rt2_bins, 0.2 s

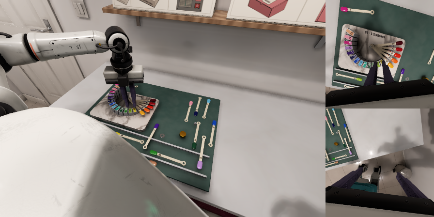R 326 -152 301, 0 0 -100, 0 -100 0, 128. L 353 451 78, 0 0 -100, 72 -69 0, 18. Base. Camera 128 55 501, 50 48 -72, 69 -73 0

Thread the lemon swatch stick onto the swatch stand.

0 128 128 128 128 128 128 0 114 111 128 129 128 45 219 128 128 128
